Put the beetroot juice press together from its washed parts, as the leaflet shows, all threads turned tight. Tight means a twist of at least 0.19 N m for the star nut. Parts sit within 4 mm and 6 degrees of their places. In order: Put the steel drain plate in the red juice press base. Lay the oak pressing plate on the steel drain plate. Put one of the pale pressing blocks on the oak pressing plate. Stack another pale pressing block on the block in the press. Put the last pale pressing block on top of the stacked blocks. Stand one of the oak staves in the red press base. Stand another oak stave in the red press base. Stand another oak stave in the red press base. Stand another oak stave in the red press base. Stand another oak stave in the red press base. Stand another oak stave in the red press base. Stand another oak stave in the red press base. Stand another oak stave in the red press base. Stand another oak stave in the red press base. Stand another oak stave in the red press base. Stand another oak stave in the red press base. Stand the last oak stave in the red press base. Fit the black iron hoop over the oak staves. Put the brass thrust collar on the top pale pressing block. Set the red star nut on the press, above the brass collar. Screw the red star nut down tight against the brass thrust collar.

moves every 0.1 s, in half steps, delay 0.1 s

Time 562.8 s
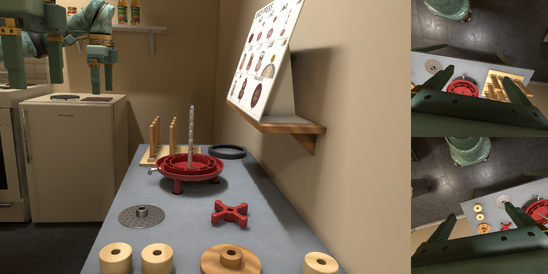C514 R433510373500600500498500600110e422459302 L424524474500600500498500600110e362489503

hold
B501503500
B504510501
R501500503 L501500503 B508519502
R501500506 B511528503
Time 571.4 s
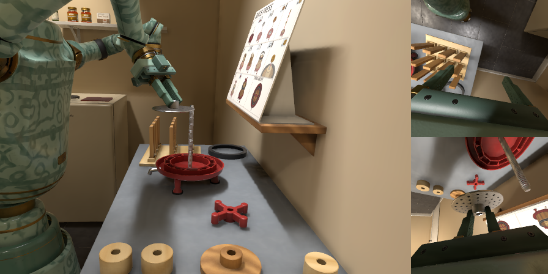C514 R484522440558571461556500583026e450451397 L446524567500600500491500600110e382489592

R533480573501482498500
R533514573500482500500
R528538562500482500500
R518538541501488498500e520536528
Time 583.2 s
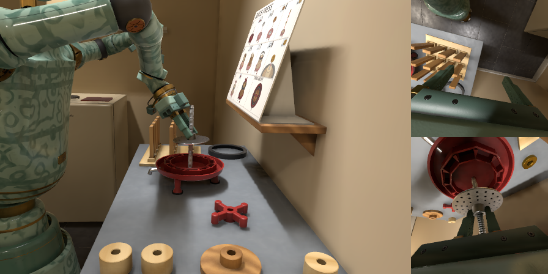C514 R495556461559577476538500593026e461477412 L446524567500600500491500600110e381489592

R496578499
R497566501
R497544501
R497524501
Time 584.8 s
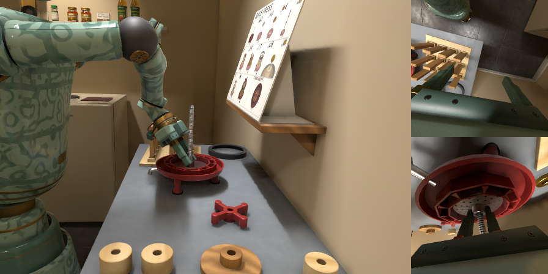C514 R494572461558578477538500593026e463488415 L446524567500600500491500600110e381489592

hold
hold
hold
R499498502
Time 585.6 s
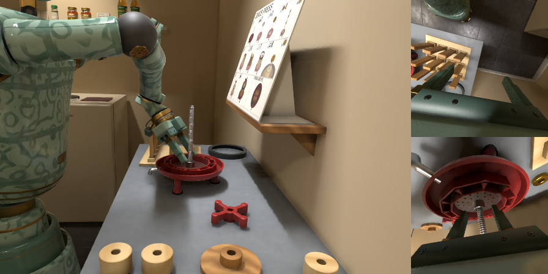C514 R491566462558578477538499593055e462483415 L446524567500600500491500600110e381489592

R483408503499508497500
R494400501498510499503
R499396497498512499500
R503396492498514499503e480444487
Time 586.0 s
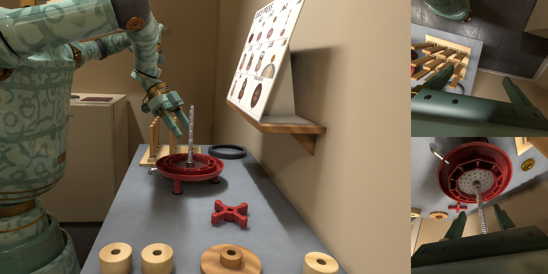C514 R489544463558577472544499590062e457469414 L446524567500600500491500600110e382489592

R506400480498516499500e479446481
R510406463498518499500e478446476
R516424441497520498500
R522444421497520498500
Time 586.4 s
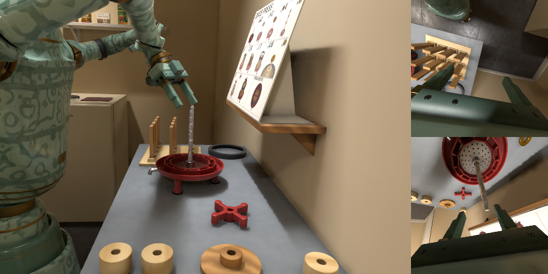C514 R491524455554576464556500583065e453457407 L446524567500600500491500600110e381489592

R528468408499520497500
R531486400499518497500
R530496397497516498500
R527498398497518498500
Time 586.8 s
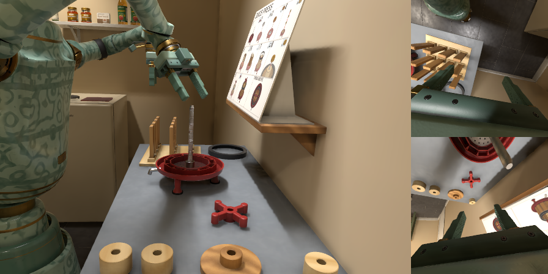C514 R498520433550575457566499575065e452453392 L446524567500600500491500600110e381489592

R528498401498518499500
R531498400498516499500
R529500399497516498500
R526500400497518498500e491510441
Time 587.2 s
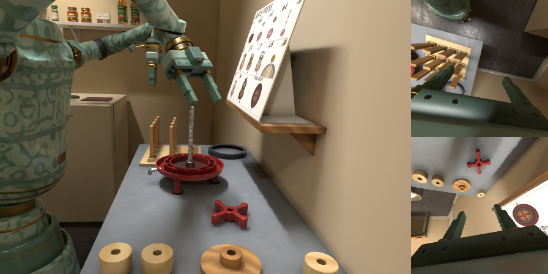C514 R503520414545574451574499567065e451453381 L446524567500600500491500600110e381489592

R528498401498518499500
R529498399498516499500
R529498399497516498500
R527506402497518498500
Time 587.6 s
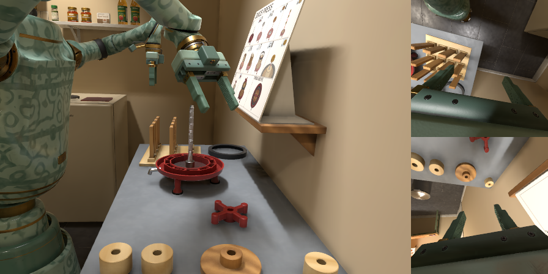C514 R511520388538573443583500555065e448456366 L446524567500600500491500600110e381489592

R525524409498518499500
R524544417498518499500
R518568437497518498500
R509588458497516498500
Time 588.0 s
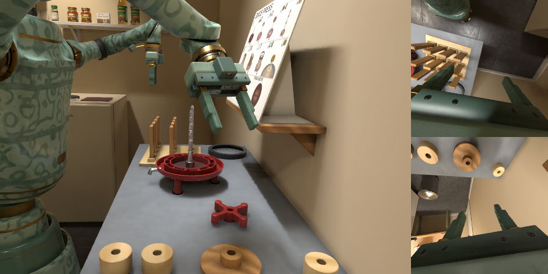C514 R516530370530572438590500543065e449463360 L446524567500600500491500600110e381489592

R503598478498512499500
R499600494500510500500
R497602501500510500500
R497602501498510499500
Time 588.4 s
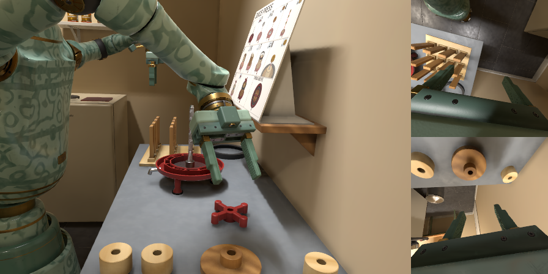C514 R516552367524571434594500534065e456476363 L446524567500600500491500600110e381489592

R497596501498508499500e523566516
R494584501501508498500e518564512
R497560501501506498500
R497536501
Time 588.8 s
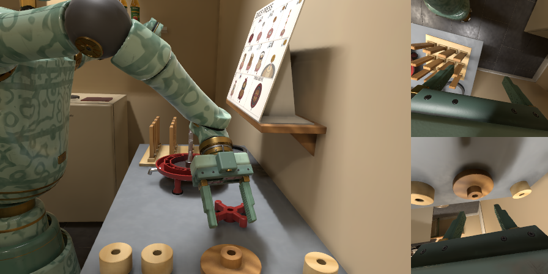C514 R516570367520570432596500528065e461489366 L446524567500600500491500600110e381489592

R499514502500500500500
R500502500
hold
hold
R496502492
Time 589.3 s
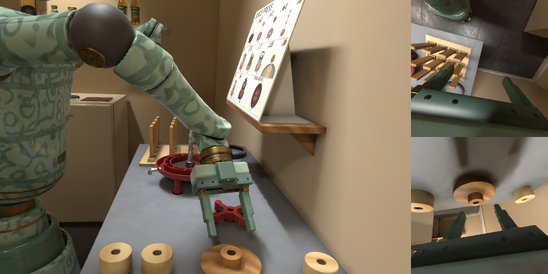C514 R516572367520570432596500528065e461491367 L446524567500600500491500600110e381489592

R493506486
R496524481502502501500
R501542477
R502540482
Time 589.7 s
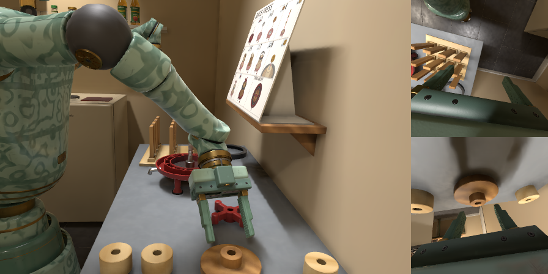C514 R515577364519571432596500527065e461494365 L446524567500600500491500600110e381489592

R502526489
R501510496
hold
R500500500
